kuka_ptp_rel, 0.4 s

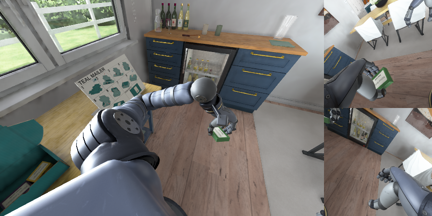R joints 31 53 -29 134 56 -79 35, 440 -174 902, -2 14 -99, 92 40 3, 68, tips 15 5 124, 21 88 125, 4 89 125, -13 89 121, -27 90 109. L joints 38 49 -26 136 60 -92 33, 426 169 942, -3 -6 -100, -89 46 0, 47, tips 15 -14 124, 21 -76 126, 4 -76 125, -12 -74 121, -27 -72 109. Torso joints 626. Base. Head 58 45. Camera 93 68 1340, 38 60 -71, 85 -53 0

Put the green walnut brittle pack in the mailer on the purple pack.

R: PTP_REL {A1 0.15, A2 -0.20, A3 -0.13, A4 -0.15, A5 -0.06, A6 -0.09, A7 -0.01}
L: PTP_REL {A1 -0.04, A2 0.07, A3 0.00, A4 0.15, A5 -0.28, A6 -0.19, A7 0.47}
L: GRIP(32.3)
SET_base({forward -17.7, left 0.4, turn_left -2.79})
